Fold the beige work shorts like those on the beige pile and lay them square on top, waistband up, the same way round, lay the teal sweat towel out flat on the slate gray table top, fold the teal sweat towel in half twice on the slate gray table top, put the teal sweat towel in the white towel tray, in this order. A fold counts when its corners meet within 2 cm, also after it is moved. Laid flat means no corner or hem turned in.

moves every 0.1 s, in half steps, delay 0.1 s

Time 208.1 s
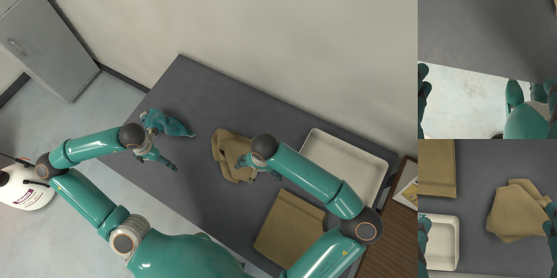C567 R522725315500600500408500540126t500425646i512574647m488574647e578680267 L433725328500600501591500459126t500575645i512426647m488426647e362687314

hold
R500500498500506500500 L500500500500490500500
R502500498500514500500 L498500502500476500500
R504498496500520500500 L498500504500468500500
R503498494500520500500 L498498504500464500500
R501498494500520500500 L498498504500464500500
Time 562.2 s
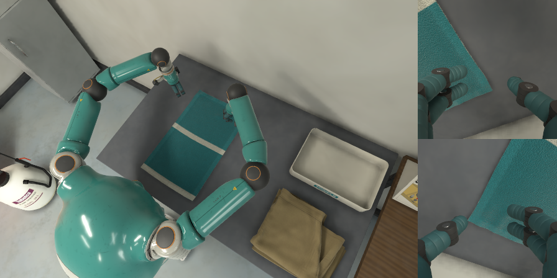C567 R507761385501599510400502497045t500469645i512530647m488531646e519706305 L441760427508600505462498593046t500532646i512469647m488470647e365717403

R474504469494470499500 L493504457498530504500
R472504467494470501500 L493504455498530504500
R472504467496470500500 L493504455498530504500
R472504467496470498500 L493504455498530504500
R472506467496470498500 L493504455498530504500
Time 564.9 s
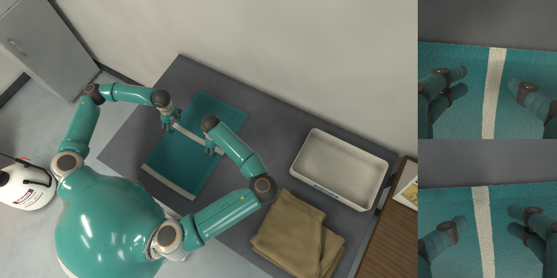C567 R483777359500600500445500416045t500469645i512530647m488531646e524712297 L436777390500600500555500584046t500532646i512469647m488470647e362725403

R500514500 L502512500
R500518500 L504518500
R500520500e498504504 L504522500
R500524500500498500500e498506504 L504524498
R500524502e500508502 L506522497
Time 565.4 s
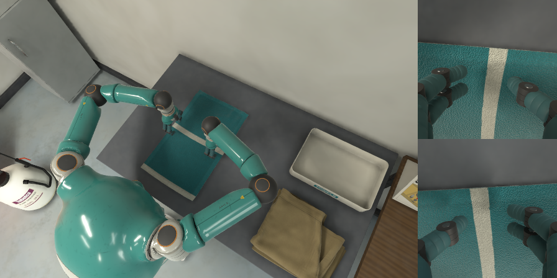C567 R483781359500600500445500416045t500469645i512530647m488531646e524713298 L436781390500600500554500584046t500532646i512469647m488470647e362728403

R500520502 L506520499
R500518500 L502520500
R500516500 L500514502
R500514500 L500512500
R500510500 L500510500
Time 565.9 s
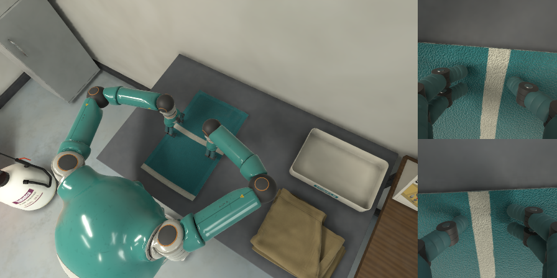C567 R483787359500600500446500416045t500469645i512530647m488531646e524716298 L437786389500600500554500584046t500532646i512469647m488470647e363731403

R500510500 L500510500
R500508500 L500508500
R502508500 L500508500
hold
hold
Rt500504500i500495500m500496500 Lt500495500i500505500m500505500
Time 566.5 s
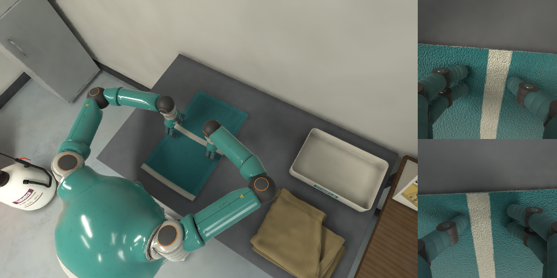C567 R483788359500600500446500416045t500469645i512530646m488531646e524717298 L437788389500600500554500584045t500532646i512470646m488470646e363731403

hold
Rt500504500 Lt500495500
Rt500504500i500495500m500496500 Lt500495500i500505500m500505500
Rt500504500 Lt500495500i500505500
Rt500504500i500496500m500496500 Lt500495500m500504500
Rt500504500i500496500 Lt500495500i500505500m500504500
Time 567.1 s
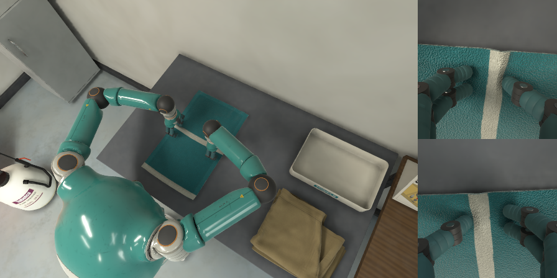C567 R483788359500600500446500416035t500474645i512525646m488526646e524717298 L437788389500600500554500584032t500525645i512476646m488476646e363732403

Rt500504500i500496500m500496500 Lt500495500i500504500m500504500
Rt500504501i500496501m500497501 Lt500495500i500504500m500504500
Rt500504501i500496501m500497501 Lt500495500i500504500m500504500
Rt500505500i500496500m500497501 Lt500495500i500504500
Rt500506500i500495500m500496500 Lt500495500i500504500m500504500
Rt500506500i500495500m500495500 Lt500495500i500504501
Rt500505500i500495500 Lt500495500i500504501m500503501
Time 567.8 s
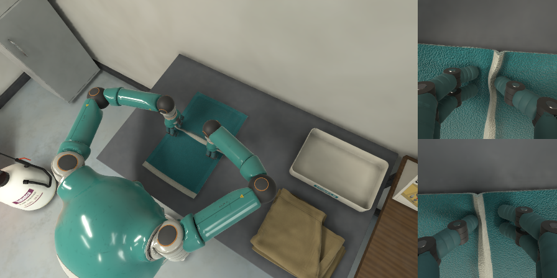C567 R483788360500600500446500416020t500482646i512519646m488520646e524717298 L437788389500600500554500584016t500516645i512483646m488482646e363732403

Rt500506500i500495500m500496500 Lt500495500i500504500m500503501
Rt500506499i500495500m500496500 Lt500495500i500505500m500504501
Ri500495500m500496500 Lt500495500i500505500m500505500
Rt500506500i500495500m500496501 Lt500494500i500505500m500505500
Ri500495500m500496501 Lt500499500i500505500m500506500
Rt500503500i500495500m500496501 Lt500499499i500506500
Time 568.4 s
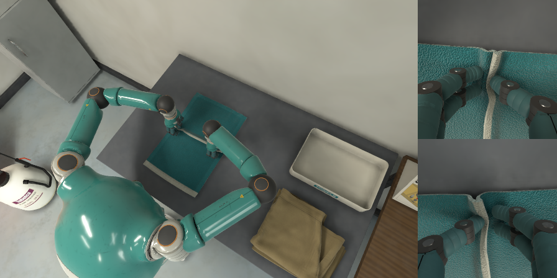C567 R483788360500600501446501416006t500489647i512512647m488514647e524717298 L437787389500600500554499584007t500512647i512488647m488488647e363731403

Rt500500499i500494500m500495500 Li500506500m500506500
Ri500493499m500494500 Li500507499m500507499
Ri500493499m500494500 Lt500492497i500505498m500505498
R502510500i500493499m500494499 Lt500480490i500514493m500514493
Ri500493499m500499499 Lt500469483i500521489m500521489
Ri500497499m500498499 Lt500467479i500524487m500523487
Rt500514494i500490495m500490496
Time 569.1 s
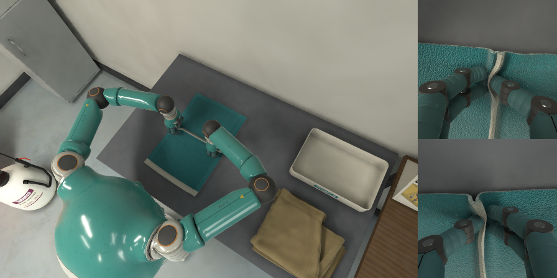C567 R482788359500600500446500416003t500487646i512507648m488508647e524717298 L437788389500600501554499584003t500512646i512492646m488492646e363731403

Rt500525487i500481490m500482492 Lt500468480m500522488
Rt500531481i500475486m500476488
Rm500478488
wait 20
R502498502 L500498502
R504486504 L500486504
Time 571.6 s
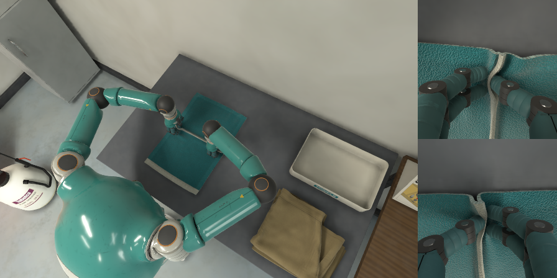C567 R483788359500600500446500416000t500489645i512507647m488506645e524717298 L437788389500600501554499584002t500511646i512492646m488492646e363731403

R504474504 L503474506
R504464504 L503464506
R504460504 L503460506
R505456505 L503456506
R505456507 L503456508
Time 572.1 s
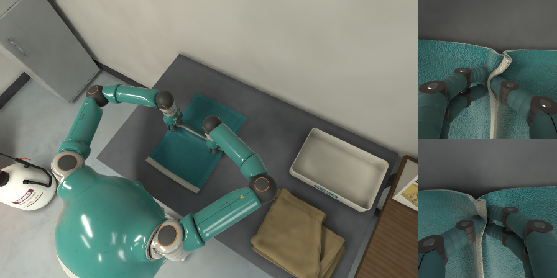C567 R484780360500600500446500416000t500489645i512507647m488505645e524713298 L438780390500600500554500584002t500511646i512492646m488492646e364728403

R507456509 L505456509
R509454511 L508454513
R512452513502500498500e496470498 L510454515502500498500
R512450519504502498500 L512450519504500498500
R515448522504502498500 L513446523506500497500
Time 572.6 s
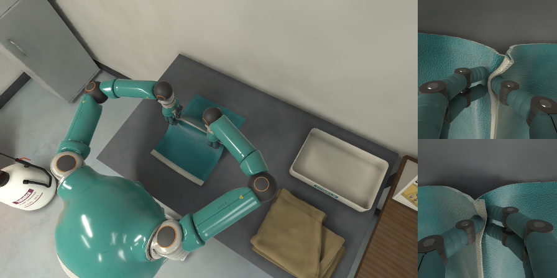C567 R486768363501600501446501416000t500489645i512507647m488505645e523707298 L440768393501600501555499584002t500511646i512492646m488492646e365721403

R517448526504500498500 L517448526
R520444530504500498500 L520446530504500498500
R520446532504500498500 L520448532504500498500e515454494
R520450532504500498500 L520450532504500498500e513448492
R520454530505500495500 L518454532506500497500e515460492
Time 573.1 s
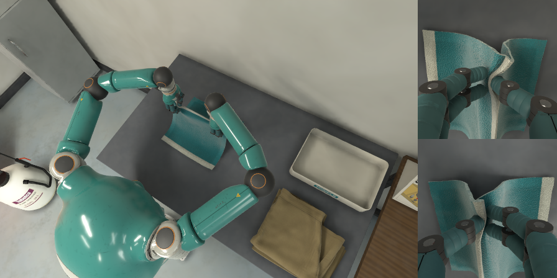C567 R491751372503600505446505416000t500489645i512507647m488505645e520700302 L445751402503600505555494584002t500511646i512492646m488492646e370709401

R520458530 L520460530506500497500
R520466530504500498500 L520464530504500498500
R520468532506500497500 L520466532504500498500
R522472532 L520470534504500498500
R522472534504500498500e480480518 L520472534506500497500
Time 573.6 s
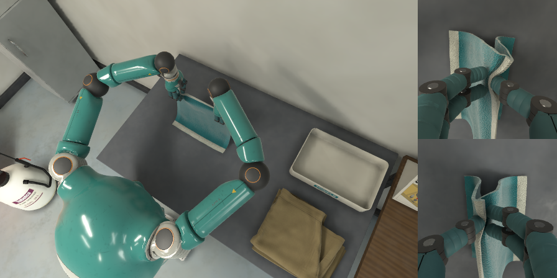C567 R496742380505600509446510416000t500489645i512507647m488505645e517697305 L450742409505600508554491583002t500511646i512492646m488492646e375704400

R522472536505500495500e480482518 L522474536506500497500
R522472536 L522472536504500498500
R524476533504500498500 L522476536504500498500
R524476535506500497500 L522476536505500495500
R522476534505500495500 L522478534
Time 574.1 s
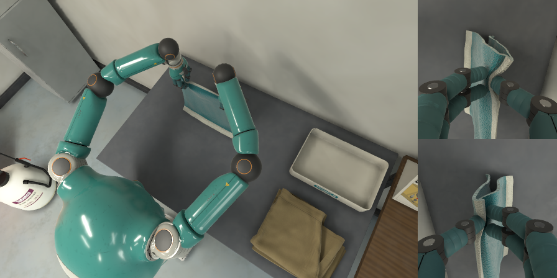C567 R502734389507599512446514417000t500489645i512506647m488505645e511694311 L456734419507599511554486583002t500511646i512492646m488493645e382699396

R520478530 L520478532506500497500
R519482528504500498500 L517482528506500497500
R517486524506500497500 L515484526506500497500
R512486519505500495500 L512488521504500498500
R510488515 L510490515504500498500
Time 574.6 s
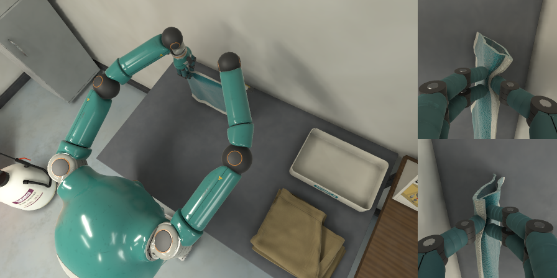C567 R507729398510598515447518417000t500489645i512506647m488505645e504692317 L462728427510598515554482582002t500511646i512492646m488493645e390696391

R505494509502500498500
hold
R502500500502502500500
hold
hold
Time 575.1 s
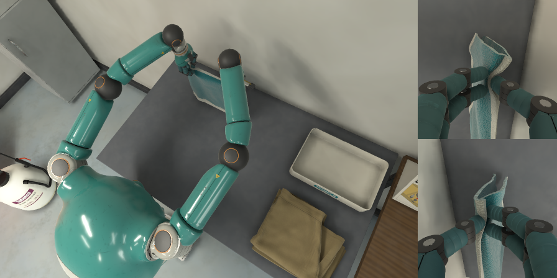C567 R509727400511598517447521418000t500489645i512506647m488505645e503692318 L463727429511598517554480582002t500511646i512492646m488493645e392695390

L500500502
hold
hold
Re499490494
Re497482492
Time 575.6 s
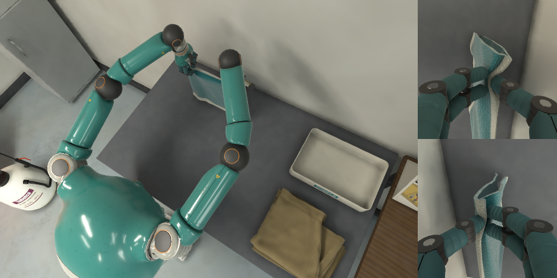C567 R509727400511598517447521418000t500489645i512506647m488505645e503691318 L463727430511598517554480582002t500511646i512492646m488493645e392695390

Re495478493
Re493478495
Re493478493
R502502504502500500500 L500502504502500498500
R507502509504500498500 L505502509506500497500
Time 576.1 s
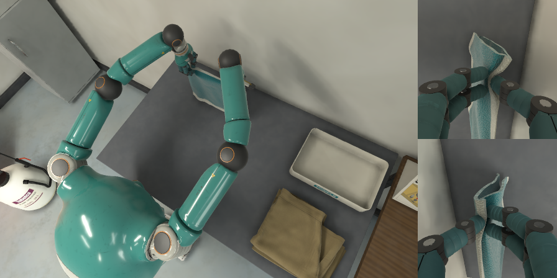C567 R509727400511598517447521418000t500489645i512506647m488505645e501686317 L463727430511598517554480582002t500511646i512492646m488493645e392695390

R510506515505500495500 L510504515506498497500
R512506519505500495500 L512506519506498497500
R514506518505500495500 L512506521505500495500
R514508520505500495500 L513508523505502495500i500523488
R512508517506500497500 L510510519505500495500
